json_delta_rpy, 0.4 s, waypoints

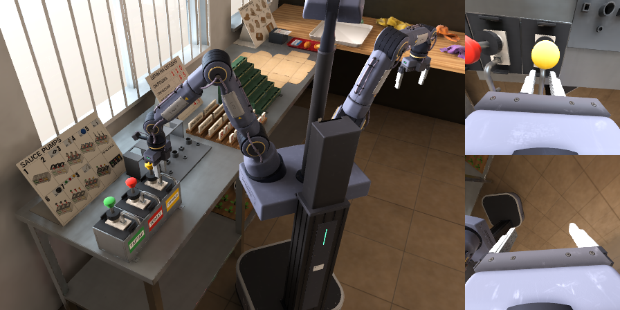R 182 -566 377, 0 0 -100, 0 -100 0, 110. L 131 551 203, 0 0 -100, 70 -71 0, 28. Base. Camera -1102 655 1232, 75 -24 -62, -30 -95 0

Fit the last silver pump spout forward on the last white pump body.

{"right": {"position": {"x": -0.1, "y": -0.7, "z": -0.4}}, "left": {"position": {"x": -20.8, "y": -21.2, "z": 72.8}, "rotation": {"roll": -0.1, "pitch": -0.1, "yaw": 0.0}}, "base": {"forward": -0.1, "left": 0.0, "turn_left": 0.0}}
